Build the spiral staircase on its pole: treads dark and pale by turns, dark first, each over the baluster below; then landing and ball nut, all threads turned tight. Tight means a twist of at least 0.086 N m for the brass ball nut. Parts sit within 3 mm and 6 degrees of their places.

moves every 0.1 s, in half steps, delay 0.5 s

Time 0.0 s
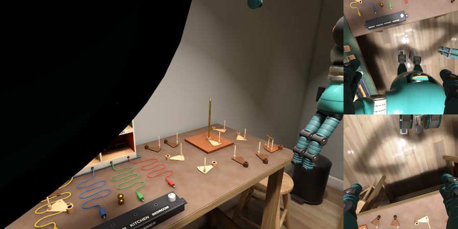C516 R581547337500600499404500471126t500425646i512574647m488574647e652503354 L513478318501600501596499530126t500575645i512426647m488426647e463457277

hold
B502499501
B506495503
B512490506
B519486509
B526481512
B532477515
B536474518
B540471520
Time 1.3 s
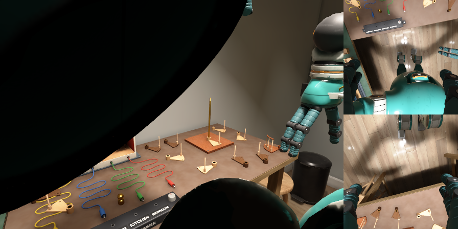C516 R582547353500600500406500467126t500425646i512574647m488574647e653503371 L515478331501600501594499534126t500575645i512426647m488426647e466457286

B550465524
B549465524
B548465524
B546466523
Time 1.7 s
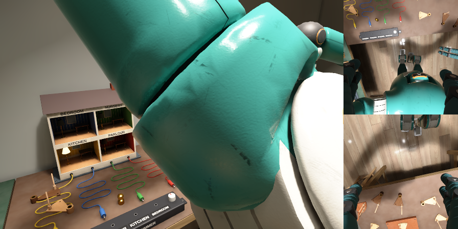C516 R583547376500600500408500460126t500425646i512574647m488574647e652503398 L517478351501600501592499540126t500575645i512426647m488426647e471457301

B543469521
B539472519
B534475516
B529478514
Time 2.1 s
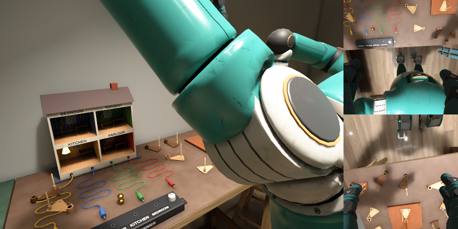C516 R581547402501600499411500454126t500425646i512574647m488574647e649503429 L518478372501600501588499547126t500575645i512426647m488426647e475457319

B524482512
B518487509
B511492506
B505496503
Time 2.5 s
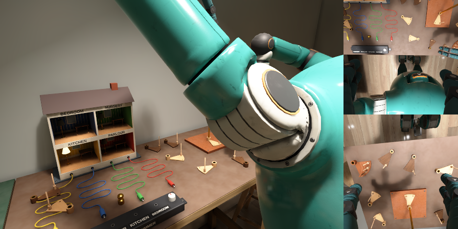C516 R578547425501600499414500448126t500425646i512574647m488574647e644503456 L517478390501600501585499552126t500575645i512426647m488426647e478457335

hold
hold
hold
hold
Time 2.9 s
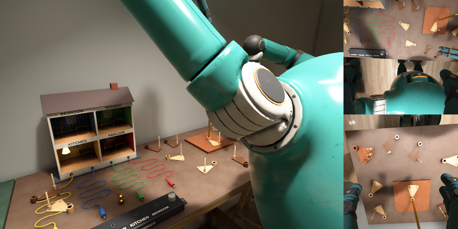C516 R576547436501600499416500446126t500425646i512574647m488574647e640503471 L516478400500600501584499555126t500575645i512426647m488426647e479457345

L484522497t500497500i500503500m500503500
L467546492t500489500i500511500m500511500
L446572486t500488500i500512500m500512500
L434590484t500489500i500511500m500511500
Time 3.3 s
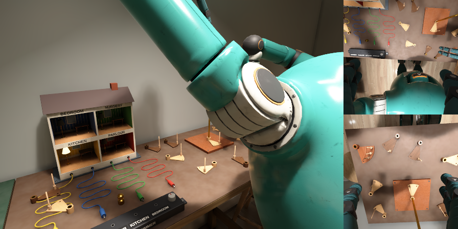C516 R576547436501600500416500445126t500425646i512574647m488574647e640503473 L516478400500600501583499555126t500575645i512426647m488426647e480457346

L428602482500506500500t500492500i500511500m500511500e447556448
L427602480500512500500t500494500i500511500m500511500e454556444
L427602480499518502500t500495500i500511500m500511500e457558447
L426602482501524502500t500494500i500511500m500511500e463560449
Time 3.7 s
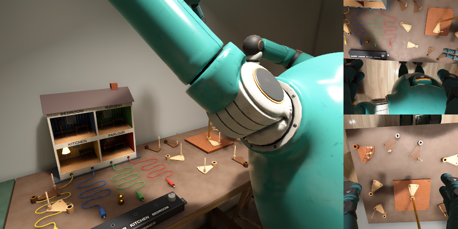C516 R576547437500600500416500445126t500425646i512574647m488574647e640503473 L511484399500600501583499555118t500568646i512433647m488433647e476460344

L428602482501528502500t500493500i500511500m500511500e472556448
L427602480501530502500t500492500i500511500m500511500e478554447
L424598481501534502500t500492500i500511500m500511500e483550447
L418594479503536503500t500491500i500512500m500512500e490544449
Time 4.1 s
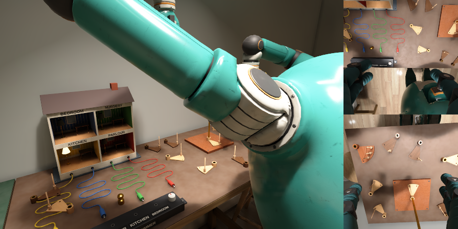C516 R576547437500600499416500445126t500425646i512574647m488574647e640503473 L495506395500600501587499550094t500558646i512447647m488447647e464472333

L412588480503536503500t500491500i500512500m500512500
L404580479503538503500t500491500i500512500m500512500
L398570477503538505500t500490500i500506500m500506500
L394566476503538505500t500489500i500506500m500506500
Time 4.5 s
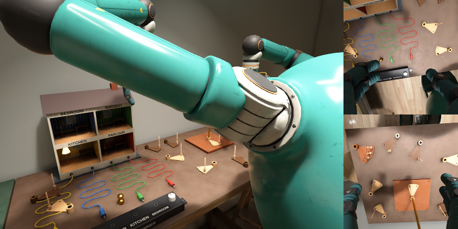C516 R576547437500600500416500445126t500425646i512574647m488574647e640503473 L479529391499600502595501531074t500550646i512459647m488459647e458484322

L395564474503536503500t500488500
L397566469503534503500t500497499i500504499m500504499
L403572460503532503500t500489496i500510497m500510497
L408574453504530501500t500497499i500502499m500502499
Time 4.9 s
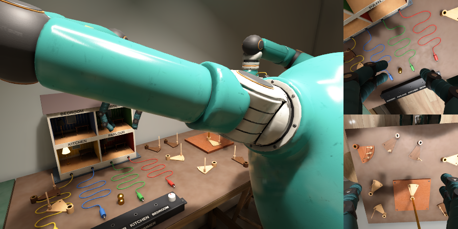C516 R576547437500600500416500445126t500425646i512574647m488574647e640503473 L459547387497600504600503503050t500540646i512473647m488473647e456493311

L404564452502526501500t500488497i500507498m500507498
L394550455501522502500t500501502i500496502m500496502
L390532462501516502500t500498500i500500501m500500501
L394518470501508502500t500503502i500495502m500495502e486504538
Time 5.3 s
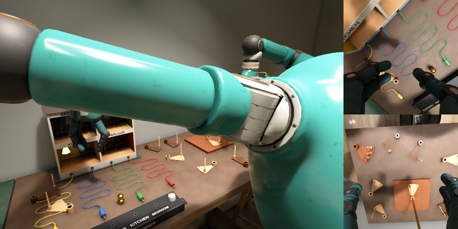C516 R576547437500600500416500445126t500425646i512574647m488574647e640503473 L436562381496600507597505478035t500529646i512477647m488477647e457498305

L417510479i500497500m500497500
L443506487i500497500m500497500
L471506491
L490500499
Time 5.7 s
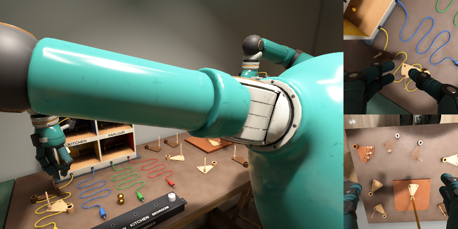C516 R576547437500600500416500445126t500425646i512574647m488574647e640503473 L414575370497600509592506461024t500522644i512481646m488481646e456501304

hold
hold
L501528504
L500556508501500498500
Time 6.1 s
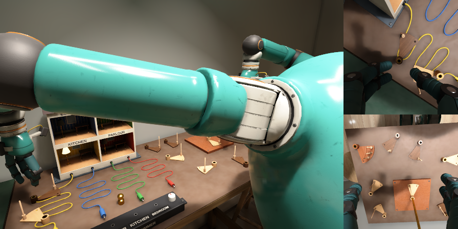C516 R576547437501600500416500445126t500425646i512574647m488574647e640503473 L398577366497599510591507459029t500524646i512478646m488478646e454502311

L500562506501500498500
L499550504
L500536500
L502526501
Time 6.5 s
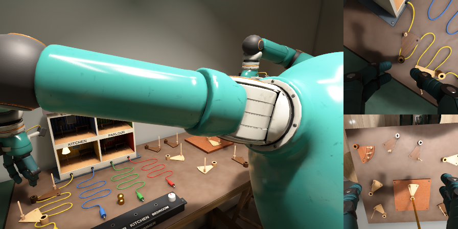C516 R576547437501600500416500445126t500425646i512574647m488574647e640503473 L397577366497599510591507459030t500524646i512477646m488477646e453502312

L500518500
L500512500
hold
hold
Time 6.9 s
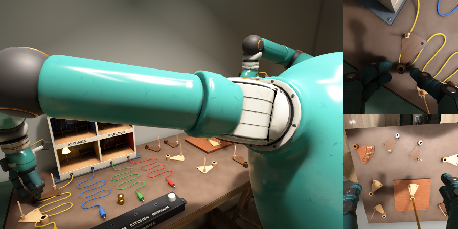C516 R576547437501600500416500445126t500425646i512574647m488574647e640503473 L397590368498599510591506459030t500524646i512477646m488477646e452505316

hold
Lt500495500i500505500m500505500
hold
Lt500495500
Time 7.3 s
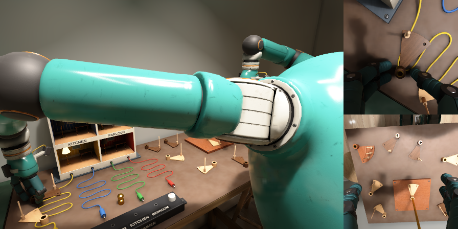C516 R576547437501600500416500445126t500425646i512574647m488574647e640503473 L397593368497599510591507459030t500524646i512477646m488477646e451507317

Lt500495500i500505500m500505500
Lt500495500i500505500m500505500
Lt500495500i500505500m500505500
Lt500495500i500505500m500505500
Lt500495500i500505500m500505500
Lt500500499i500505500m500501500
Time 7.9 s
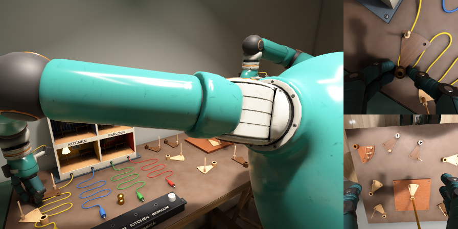C516 R576547437501600500416500445126t500425646i512574647m488574647e640503473 L397593368497599510591507459021t500519646i512481646m488481646e451507317

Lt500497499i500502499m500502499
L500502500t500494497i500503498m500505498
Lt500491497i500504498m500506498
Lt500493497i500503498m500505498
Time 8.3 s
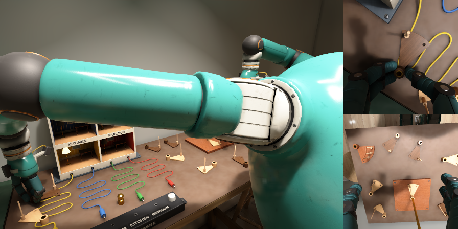C516 R576547437501600500416500445126t500425646i512574647m488574647e640503473 L397593368497599510591507459011t500514646i512486647m488486647e451507317

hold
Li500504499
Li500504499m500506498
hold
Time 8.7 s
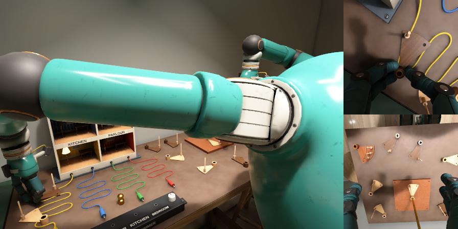C516 R576547437501600500416500445126t500425646i512574647m488574647e640503473 L397593368497599510591507459009t500514646i512488647m488487647e451507317

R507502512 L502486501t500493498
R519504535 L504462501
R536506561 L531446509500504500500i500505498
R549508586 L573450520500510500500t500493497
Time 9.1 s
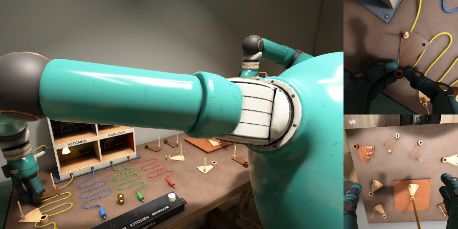C516 R576547437501600500416500445126t500425646i512574647m488574647e640503473 L397593368497599510591507459008t500513645i512488646m488487647e451507317

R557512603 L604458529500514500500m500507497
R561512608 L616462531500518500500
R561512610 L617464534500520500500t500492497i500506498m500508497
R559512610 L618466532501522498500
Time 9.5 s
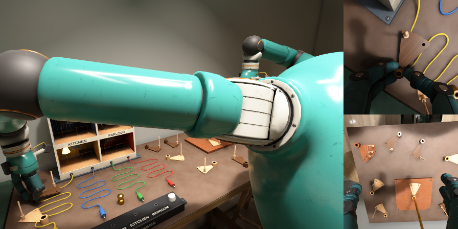C516 R578548440501600499416500445126t500425646i512574647m488574647e644504473 L397590368497599510591507459008t500513645i512488646m488487647e452506315

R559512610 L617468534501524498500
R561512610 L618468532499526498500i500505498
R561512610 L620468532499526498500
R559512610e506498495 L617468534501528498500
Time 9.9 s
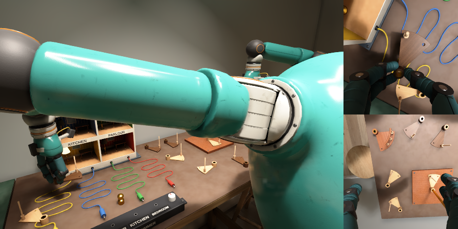C516 R589550461500600499416499445126t500425646i512574647m488574647e663505466 L417580373498599510586507450008t500513645i512488646m488487646e456501305

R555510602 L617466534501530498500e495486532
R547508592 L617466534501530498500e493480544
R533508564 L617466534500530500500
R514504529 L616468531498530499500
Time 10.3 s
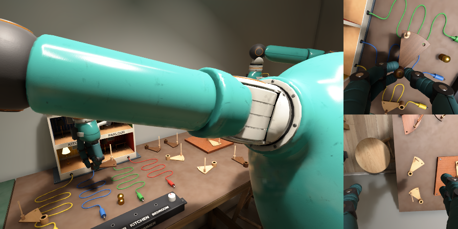C516 R603553485500600499416499445126t500425646i512574647m488574647e672505461 L443572380499599510576507436007t500513646i512489646m488487646e457500302

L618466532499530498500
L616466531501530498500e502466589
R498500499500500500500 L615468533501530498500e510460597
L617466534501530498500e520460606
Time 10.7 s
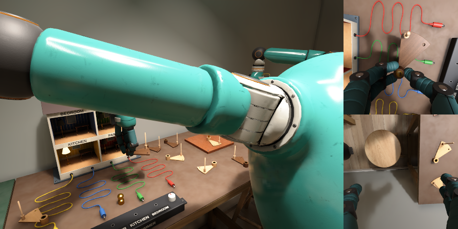C516 R615555507500600499416499445126t500425646i512574647m488574647e672506461 L469565388501599511560508421007t500513646i512489646m488487646e456497308

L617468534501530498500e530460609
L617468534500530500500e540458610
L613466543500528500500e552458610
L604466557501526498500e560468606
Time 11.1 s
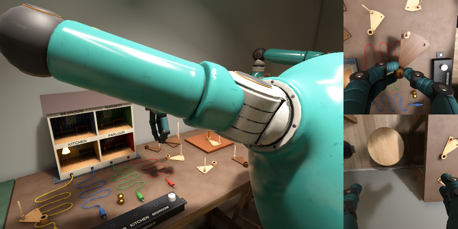C516 R617555511500600499416500445126t500425646i512574647m488574647e672507462 L495558394503600509541507409007t500513646i512489646m488487646e455491325

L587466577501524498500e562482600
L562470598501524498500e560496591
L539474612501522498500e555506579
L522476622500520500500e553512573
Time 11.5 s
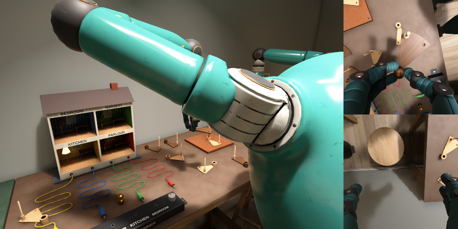C516 R617555511500600499416500445126t500425646i512574647m488574647e672507462 L521551402505600508519507402007t500513645i512489646m488487646e461481349

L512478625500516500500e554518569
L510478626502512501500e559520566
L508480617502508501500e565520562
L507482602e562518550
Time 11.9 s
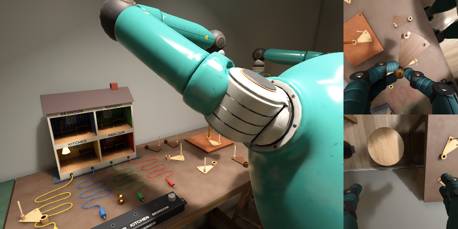C516 R617555511500600499416500445126t500425646i512574647m488574647e672507462 L540543418507600507500507400007t500513645i512489646m488487646e475477372

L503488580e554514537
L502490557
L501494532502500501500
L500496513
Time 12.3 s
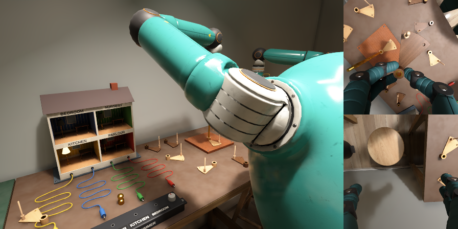C516 R617555511500600499416500445126t500425646i512574647m488574647e672507462 L544538444508600505488506401007t500513645i512489646m488487646e488480387

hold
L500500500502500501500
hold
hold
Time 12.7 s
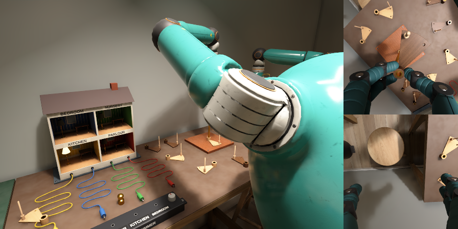C516 R617555511500600499416500445126t500425646i512574647m488574647e672507462 L546535462508600505486506401007t500513645i512489646m488487646e500484397

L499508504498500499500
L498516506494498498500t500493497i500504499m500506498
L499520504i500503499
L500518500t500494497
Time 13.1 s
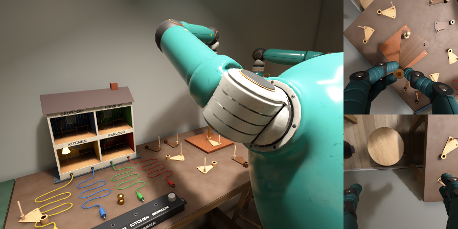C516 R617555511500600499416500445126t500425646i512574647m488574647e672507462 L546535464508600506486507401007t500513645i512489646m488487646e501484397

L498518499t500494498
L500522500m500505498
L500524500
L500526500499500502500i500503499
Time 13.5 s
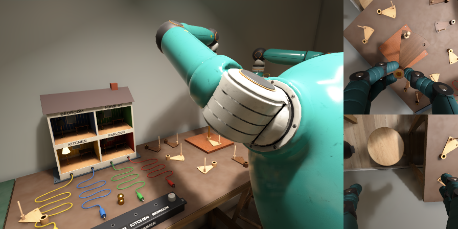C516 R617555511500600499416500445126t500425646i512574647m488574647e672507462 L546536464508600504486505401008t500513645i512489646m488487646e502485398

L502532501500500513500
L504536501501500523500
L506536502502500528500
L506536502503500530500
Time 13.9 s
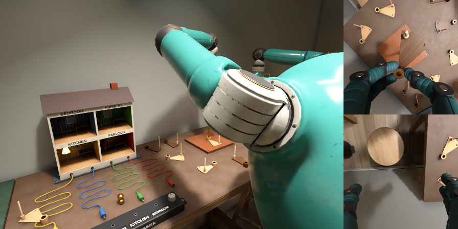C516 R617555511500600499416500445126t500425646i512574647m488574647e672507462 L545540464508600504487505401008t500513646i512488646m488487646e501487399

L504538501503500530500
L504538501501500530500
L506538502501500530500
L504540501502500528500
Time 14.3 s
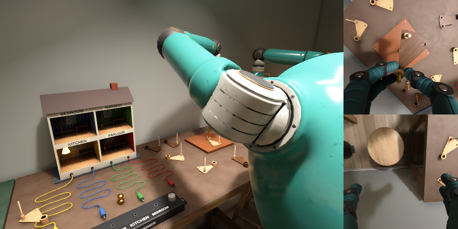C516 R617555511500600499416500445126t500425646i512574647m488574647e672507462 L545547464499600504486503401008t500513646i512489646m488487646e503488401

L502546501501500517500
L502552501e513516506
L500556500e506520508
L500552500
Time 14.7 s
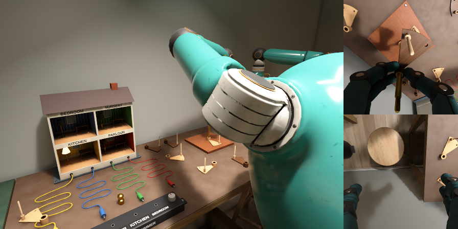C516 R617555511500600499416500445126t500425646i512574647m488574647e672507462 L546555464477597505486502401008t500513646i512489646m488487646e512489404

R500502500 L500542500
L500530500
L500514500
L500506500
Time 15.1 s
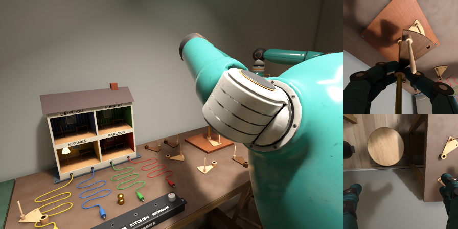C516 R617555511500600499416500445126t500425646i512574647m488574647e672507462 L546565464465593506486501401008t500514646i512489646m488487646e519492406

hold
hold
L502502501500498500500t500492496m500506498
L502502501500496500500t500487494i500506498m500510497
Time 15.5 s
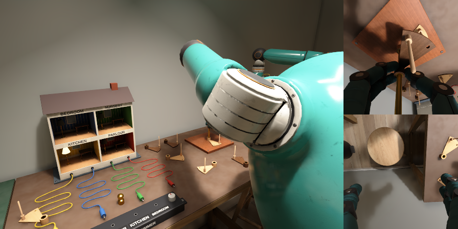C516 R617556511500600499416500445126t500425646i512574647m488574647e672507462 L546574464465593506486501401008t500513646i512489646m488487646e519497408

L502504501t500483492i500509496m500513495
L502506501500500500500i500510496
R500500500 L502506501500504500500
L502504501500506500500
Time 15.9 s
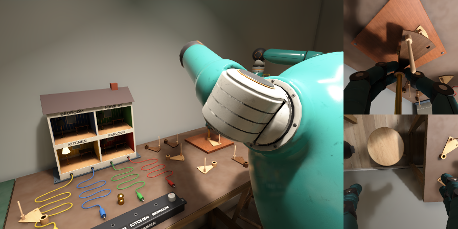C516 R617555511500600499416500445126t500425646i512574647m488574647e672506462 L546575464465593506486501401008t500513646i512489646m488487646e519497408

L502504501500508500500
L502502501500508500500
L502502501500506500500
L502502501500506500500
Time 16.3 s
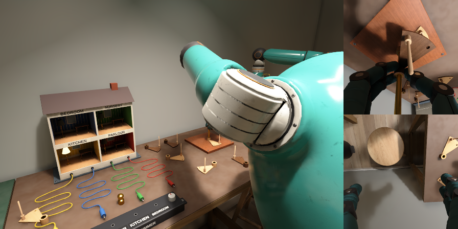C516 R617555511500600499416500445126t500425646i512574647m488574647e672506462 L546575464465593505487501401007t500512645i512489646m488487647e520498408

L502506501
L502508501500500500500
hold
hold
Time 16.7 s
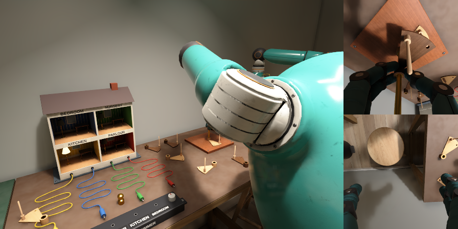C516 R617555511500600499416500445126t500425646i512574647m488574647e672506462 L546576464465593507482501402007t500512645i512489646m488487647e519498408

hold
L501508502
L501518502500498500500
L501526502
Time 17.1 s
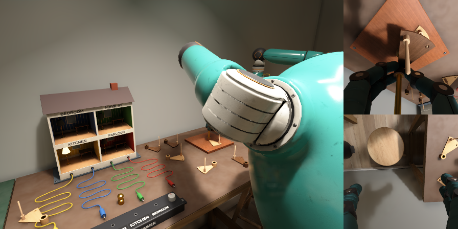C516 R617555511500600499416500445126t500425646i512574647m488574647e672506462 L546577464465593508481501402007t500512645i512489646m488487647e518498408

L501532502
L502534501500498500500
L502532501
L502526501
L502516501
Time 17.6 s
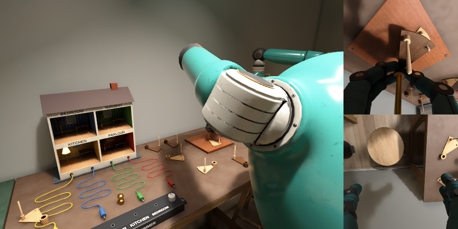C516 R617555511500600499416500445126t500425646i512574647m488574647e672506462 L546579464465593507482501402007t500512645i512489646m488487647e519499408

hold
hold
hold
L500502500t500492497i500505499m500507498
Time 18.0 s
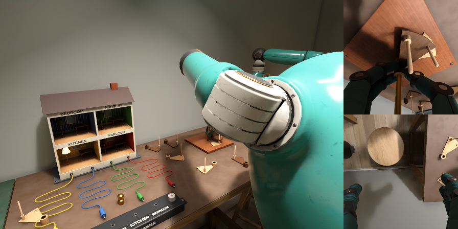C516 R617555511500600499416500445126t500425646i512574647m488574647e672506462 L546586464465593507483501401007t500512645i512489646m488487647e519503409

L500500500t500499500i500500501m500501500
Lt500502500i500499500m500499500
Lt500503500i500497500m500497500
Lt500503499i500496499m500496499
Lt500508499i500491500m500492499
Lt500508500i500491501m500492500
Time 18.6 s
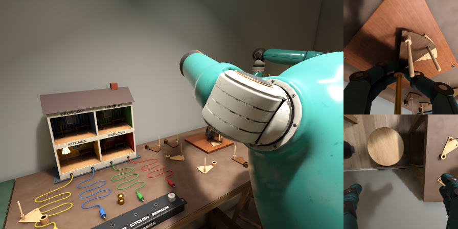C516 R617555511500600499416500445126t500425646i512574647m488574647e672506462 L546586464465593507483501401009t500514646i512489646m488487647e519504409

Lm500494500
hold
L504486499t500507500i500492500m500493500
L513462498t500507500
L526434491
